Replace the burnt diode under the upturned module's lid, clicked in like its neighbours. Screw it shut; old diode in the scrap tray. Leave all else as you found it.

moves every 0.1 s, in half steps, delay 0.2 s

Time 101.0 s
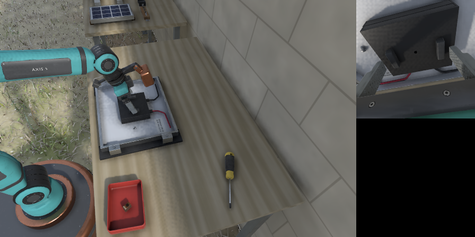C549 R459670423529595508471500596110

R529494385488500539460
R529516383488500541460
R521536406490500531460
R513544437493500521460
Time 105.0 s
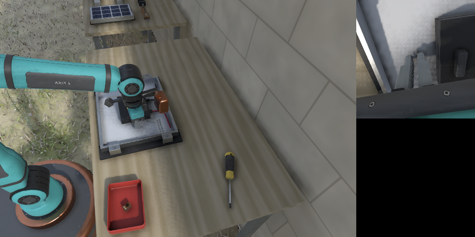C549 R466678398500600500463500593008

R492448545510506469500
R489464563514506458500
R487478577518506448500
R486488583518506442500
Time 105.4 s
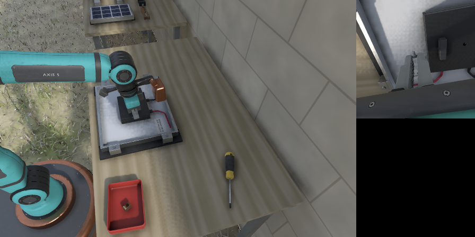C549 R465668402508600502465501594008

R486496583520506442500
R487504579520506444500
R489514565517504454500
R489522549513502465500
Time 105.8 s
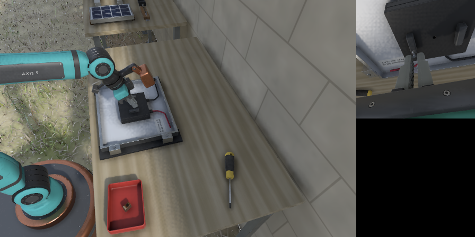C549 R463666417542590512470502595008

R492524529509500479500
R496522514
hold
hold
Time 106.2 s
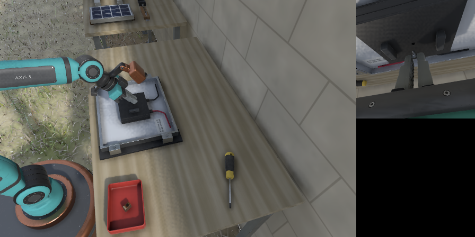C549 R462669424558580516472501596008

R498500498
hold
hold
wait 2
R500498498
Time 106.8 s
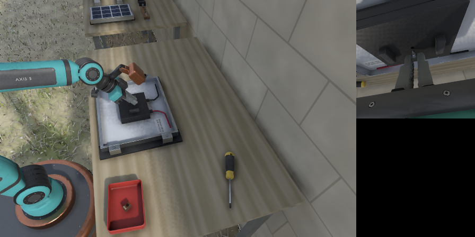C549 R462671425559579517471500596008

hold
hold
R498498498
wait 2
R498500500
R498504500
R498506500
R496508497
R494506497
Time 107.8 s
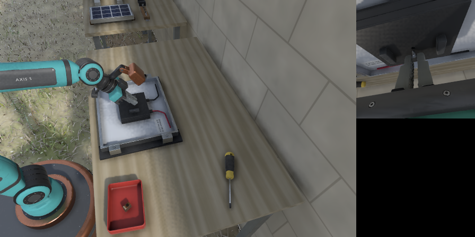C549 R462671425559579517471500596008

R492504497
R492500497
R490498497
R490498497
